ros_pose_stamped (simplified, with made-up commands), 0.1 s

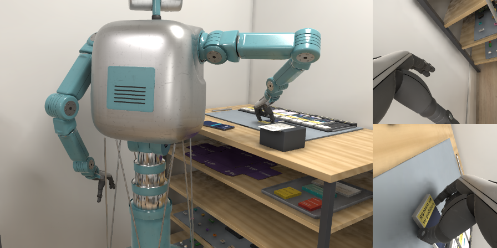R 402 -392 863, 35 -24 -91, 57 82 0, 35, tips 14 13 124, 15 82 126, 7 43 74. L 100 270 532, 14 0 -99, -99 0 -14, 96, tips 15 12 123, 21 -106 124, 4 -106 125. Base. Camera -1183 -568 1200, 92 32 -22, 33 -94 1
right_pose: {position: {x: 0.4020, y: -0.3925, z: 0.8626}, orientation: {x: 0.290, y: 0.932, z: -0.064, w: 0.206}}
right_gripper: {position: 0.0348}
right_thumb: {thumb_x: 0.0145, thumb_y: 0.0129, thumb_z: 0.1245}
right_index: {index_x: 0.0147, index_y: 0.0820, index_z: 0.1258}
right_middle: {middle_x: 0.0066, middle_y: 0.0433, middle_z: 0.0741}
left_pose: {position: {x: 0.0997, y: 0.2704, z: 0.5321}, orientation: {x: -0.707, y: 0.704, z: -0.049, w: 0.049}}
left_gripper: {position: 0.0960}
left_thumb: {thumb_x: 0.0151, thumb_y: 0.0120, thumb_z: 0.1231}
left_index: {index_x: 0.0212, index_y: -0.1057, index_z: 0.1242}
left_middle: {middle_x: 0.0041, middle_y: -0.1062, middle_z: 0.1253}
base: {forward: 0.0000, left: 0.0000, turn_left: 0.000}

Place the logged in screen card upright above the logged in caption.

right_pose: {position: {x: 0.4024, y: -0.3988, z: 0.8787}, orientation: {x: 0.290, y: 0.932, z: -0.064, w: 0.206}}
right_gripper: {position: 0.0181}
right_thumb: {thumb_x: 0.0155, thumb_y: 0.0224, thumb_z: 0.1235}
right_index: {index_x: 0.0158, index_y: 0.0723, index_z: 0.1248}
right_middle: {middle_x: 0.0066, middle_y: 0.0433, middle_z: 0.0711}
left_pose: {position: {x: 0.0996, y: 0.2704, z: 0.5322}, orientation: {x: -0.707, y: 0.704, z: -0.048, w: 0.049}}
left_middle: {middle_x: 0.0041, middle_y: -0.1061, middle_z: 0.1253}
base: {forward: -0.0001, left: 0.0000, turn_left: 0.000}
